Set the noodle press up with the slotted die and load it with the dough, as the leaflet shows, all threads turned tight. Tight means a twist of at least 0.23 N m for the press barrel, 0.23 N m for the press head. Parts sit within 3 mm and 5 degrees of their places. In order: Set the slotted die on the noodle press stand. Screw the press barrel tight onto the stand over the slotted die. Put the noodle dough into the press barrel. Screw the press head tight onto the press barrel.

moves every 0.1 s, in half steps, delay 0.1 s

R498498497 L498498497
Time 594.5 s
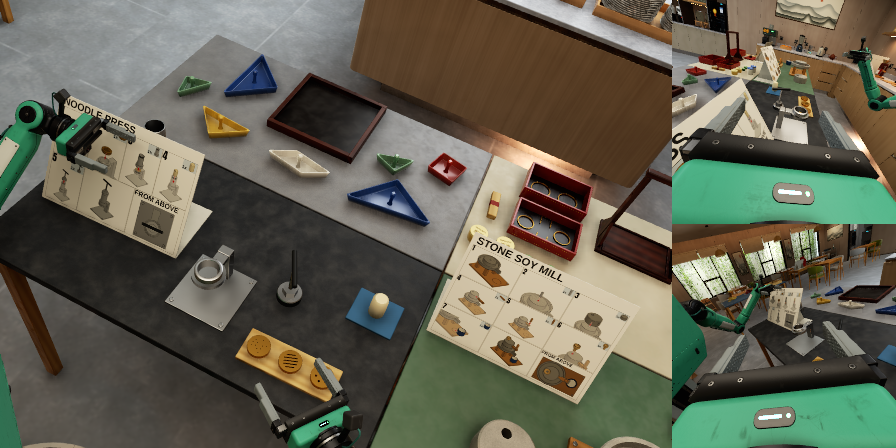C550 R522744362448506585586509551110e500807275 L418761499595506468468498405110e327812453

R499496496 L499494498
R501488497e501488502 L499486498e501488502
R501476497e499478503 L501476497e501476502
R498466497e498466501 L499466496e502466499
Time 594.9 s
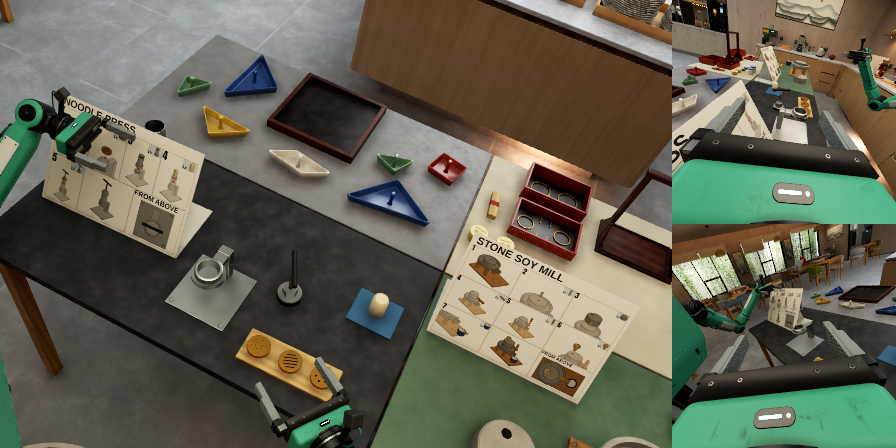C550 R522741362448506585586509551110e500805276 L419758499595506468468498405110e327810454

R498458497e500460500 L498456497e503460501
R498448497e504452502 L498446497e501452504
R501444497e507450503 L498444497e500450507
R501450497e504454502 L501448497e501454504
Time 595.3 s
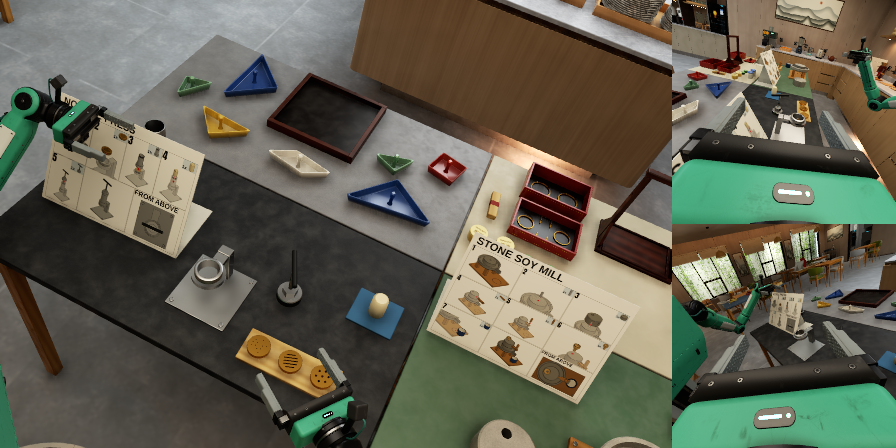C550 R522731362448506585586509551110e501795276 L418748499594506468468498405110e327801454

R499456496e501458502 L501454497e502456503
R498460497e498460501 L499458496e503460501
R498458497e500458500 L498456497e503458501
R498456497e501456502 L498454497e501456502
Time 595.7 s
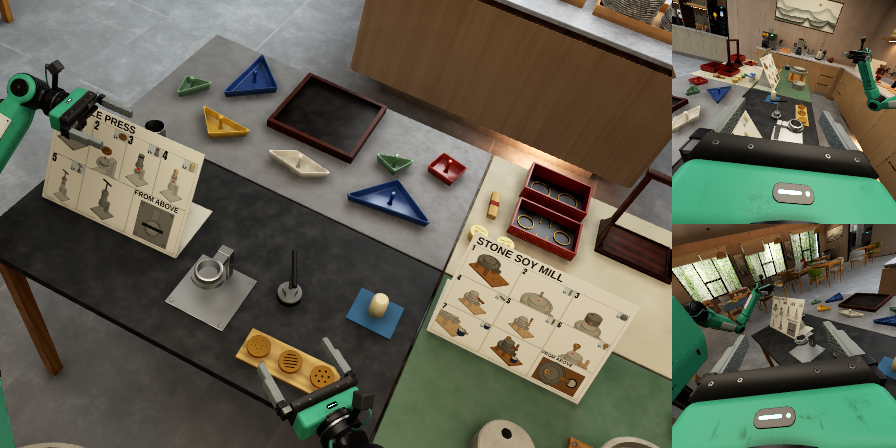C550 R522723362448506585586509551110e501788276 L419740499594506468468498405110e327794454

R499456496e499458503 L499456498e501456502
R501456497e499458503 L499456498e501456502
R499456498e501456502 L499456496e501456502
R498454497e501456502 L499452496e501456502
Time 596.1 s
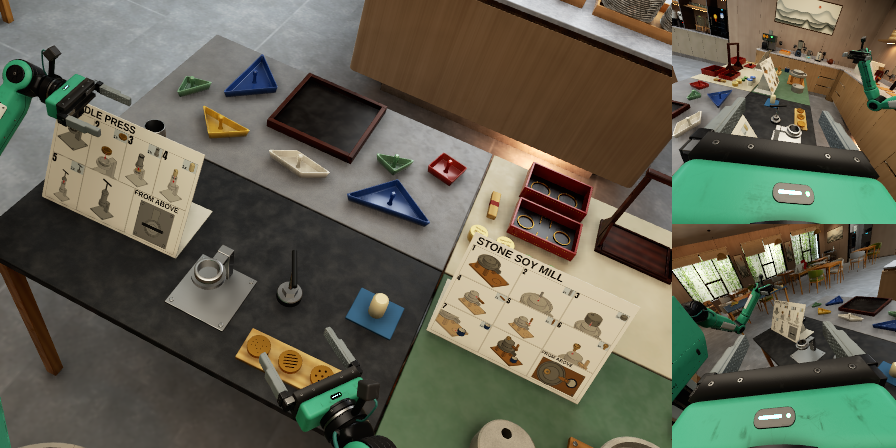C550 R522714362448506585586509551110e501779276 L418731499594506468468498405110e327785454

R499458496e500458500 L498458497e503458501
R499456496e501456502 L498454497e501456502
R498456497e501458502 L499456496e501456502
R498454497e501458502 L501454497e501456502
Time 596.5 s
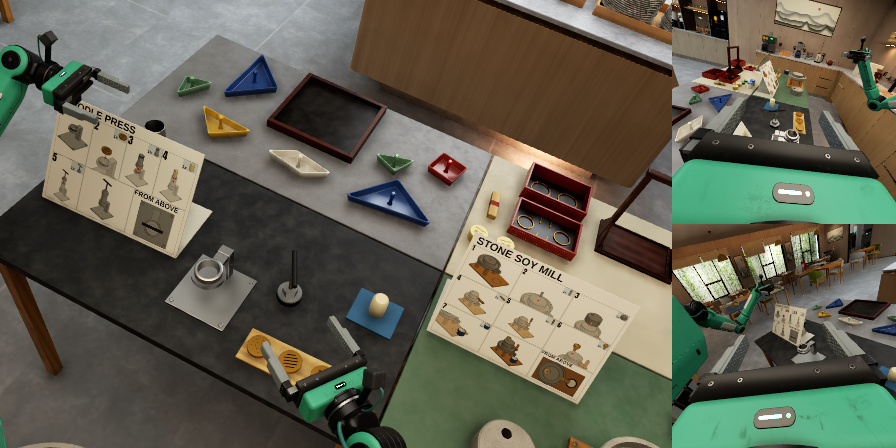C550 R522705362448506585586509551110e501770276 L418722499594506468468498405110e327776454

R498458497e500458500 L499456498e501458502
R499458496e500458500 L498456497e501458502
R499460496e499460503 L498458497e503460501
R499462496e499460503 L499460496e502460499
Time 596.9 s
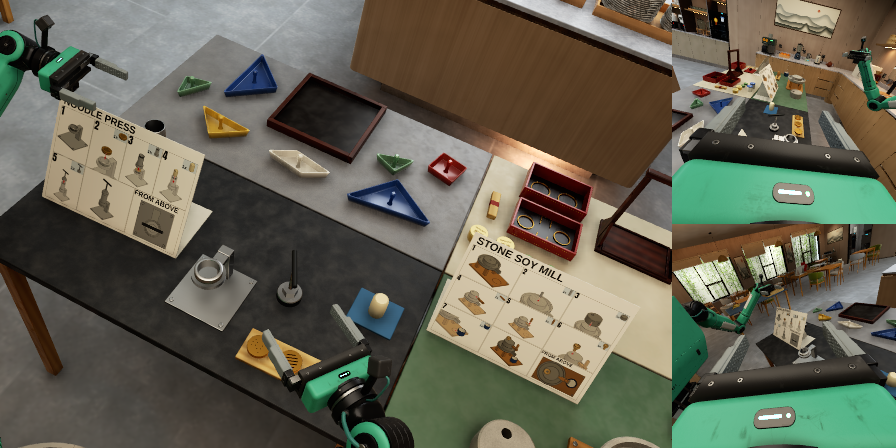C550 R522696362448506585586509551110e501761275 L418713499594506468468498405110e327767454

R499468498e496464501 L499468496e502462496
R499478498e496474501 L499478496e502472496
R498490497
hold
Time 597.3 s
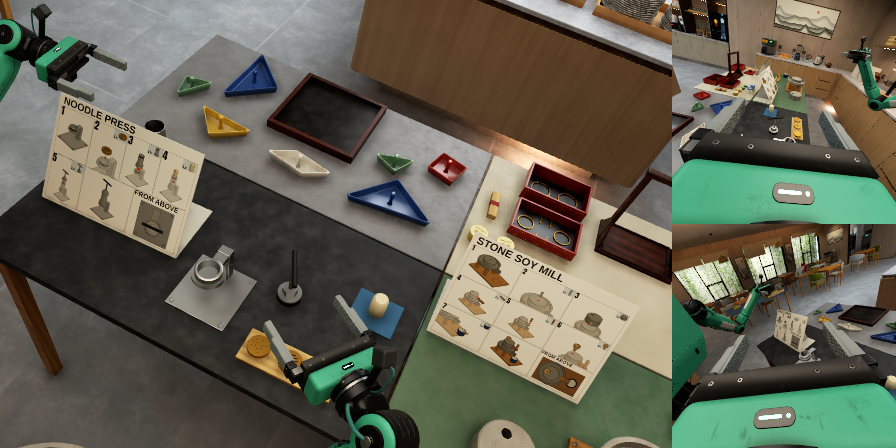C550 R522690362448506585586509551110e500754275 L418708499594506468468498405110e327759453

L499496498
hold
R499496496
hold
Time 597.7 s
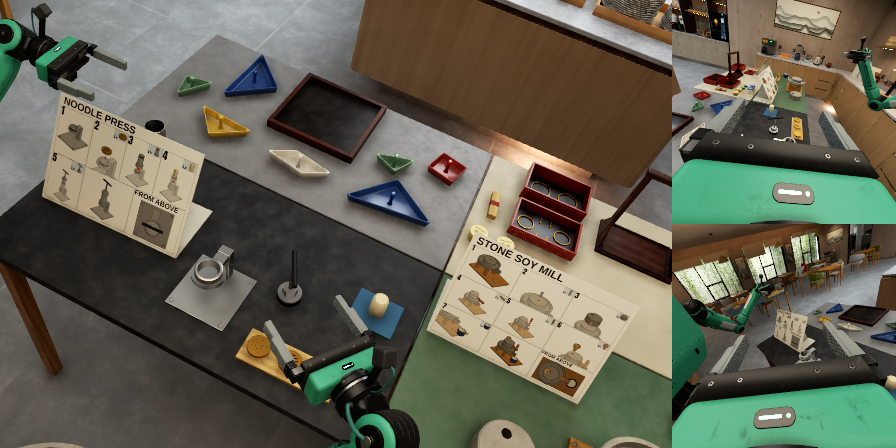C550 R522690362448506585586509551110e500754275 L418708499595506468468498405110e327759453

B505502505
B515505514
B527509524
B537513533
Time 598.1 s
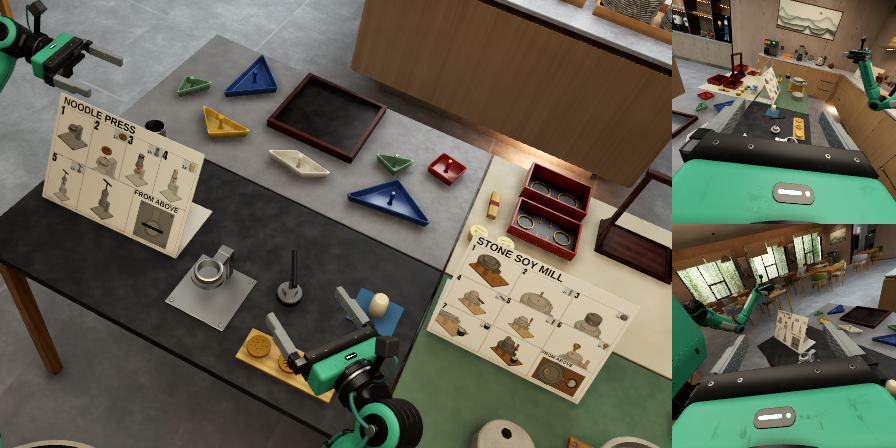C550 R523690368446506584584508553110e503754280 L416707502595506471471498404110e327759455

B545517541
B551519547
B554521551
B554521551
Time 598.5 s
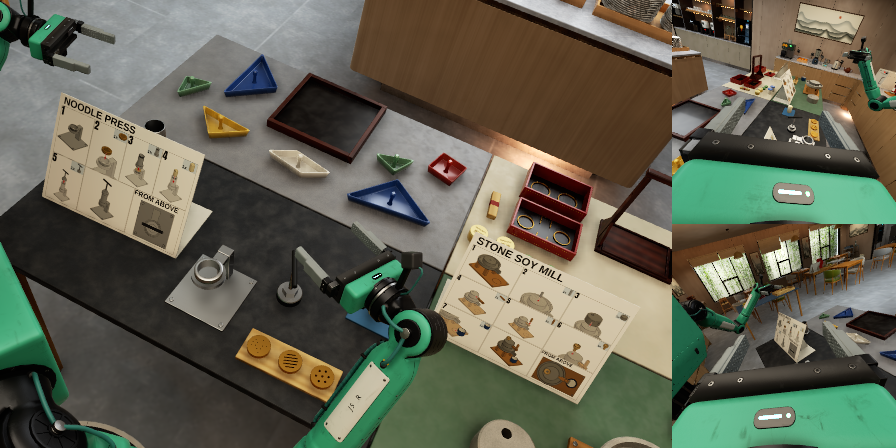C550 R531690404436506577577509563110e520754310 L408708523598506483483498402110e325759463

B553520549
B548518544
B541515538
B532512530
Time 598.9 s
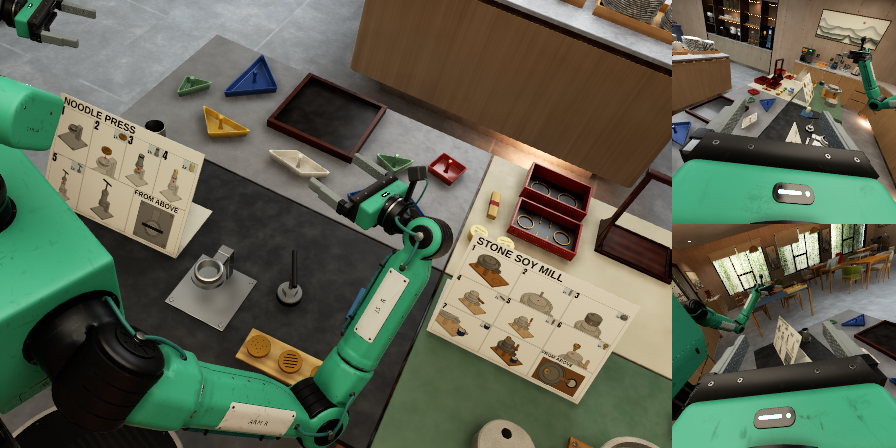C550 R533691442426506567567509573110e536754348 L395708544600506496496497400110e321759472

B522507520
B510503509
hold
hold
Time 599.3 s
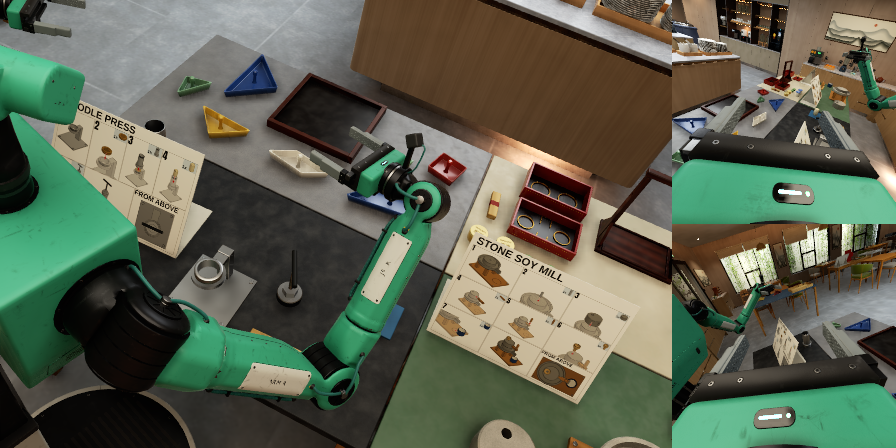C550 R533690456423506563564509577110e541754366 L389708550600506501501497400110e318759476

hold
hold
hold
hold
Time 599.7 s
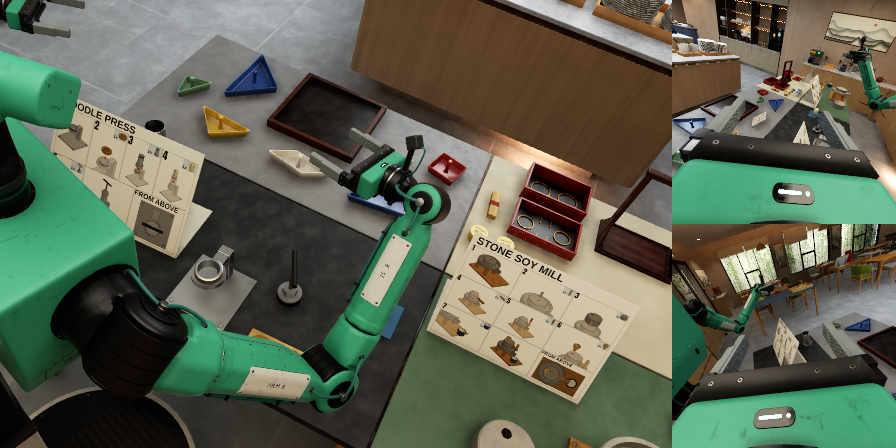C550 R533690455423506563564509577110e541754366 L389708550600506501501498400110e318759476

hold
hold
hold
hold
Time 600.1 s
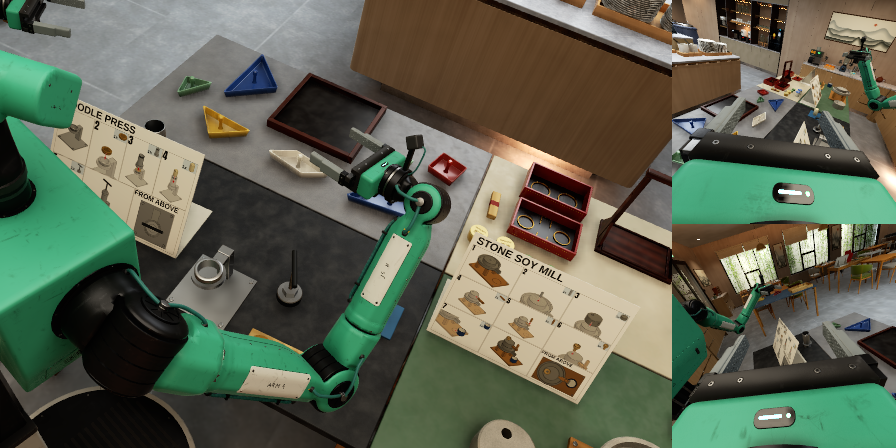C550 R533690455423506563564509576110e541754366 L389707550600506501501498400110e318759476

L510504489511500501466
L517510479522502505500
L526516471531502507500
L531518467535504508500
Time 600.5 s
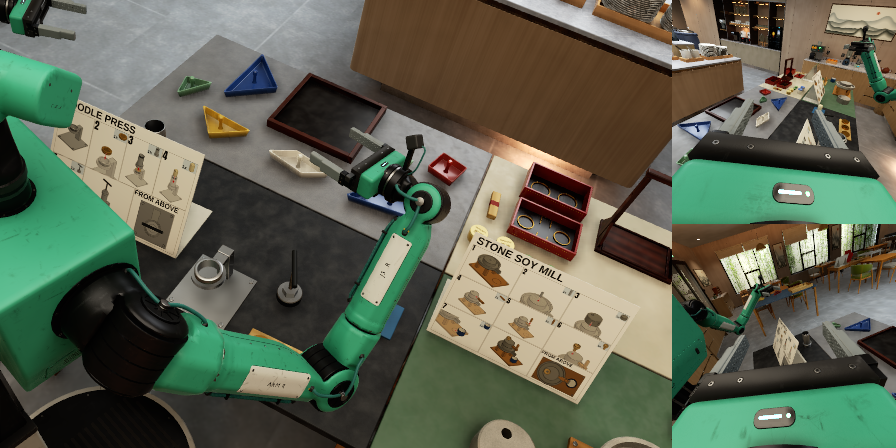C550 R533690455423506563564509576110e541754366 L391709547600508501501508400077e319761475

L533522467537504507500
L533522467539504508500
L532522465539506508500
L530520465537506509500
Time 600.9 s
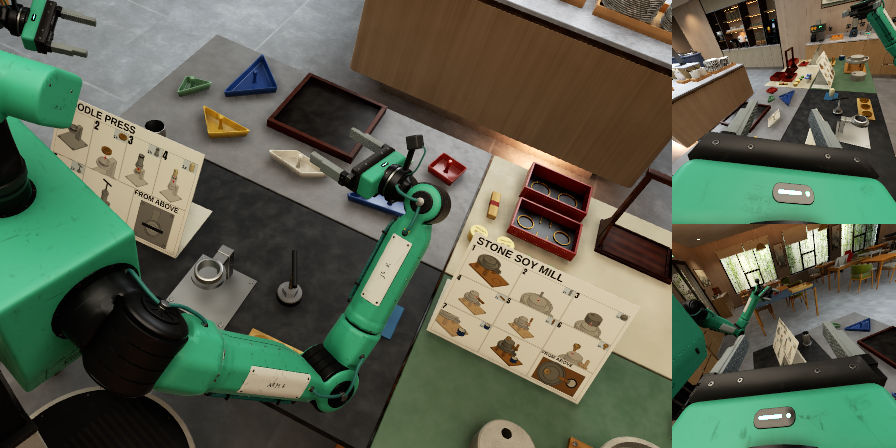C550 R533690455423506563564509576110e541754366 L399714541599514502497535406076e322765472

L531522467537506507500
L533522467537508507500
L532520465537508509500
L530520465537508509500
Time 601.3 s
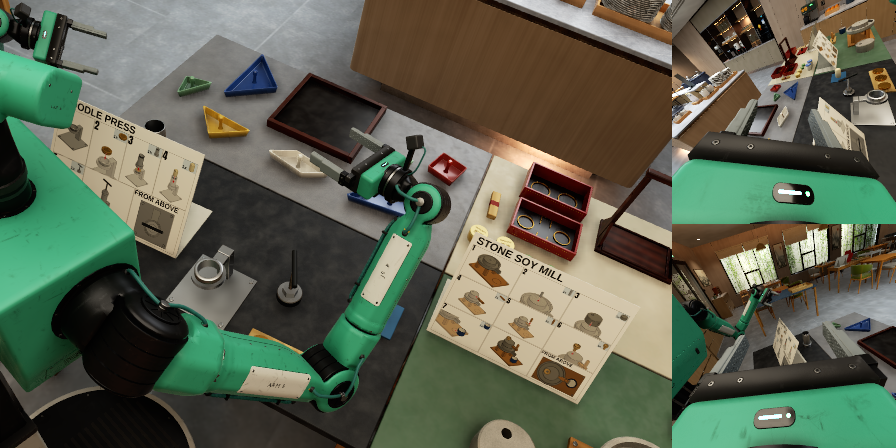C550 R533690455423506563564509576110e541754366 L405719535598519502490559420076e324768468

L531522467539508508500
L531522467537508507500
L530522465537510507500
L530522465537510509500
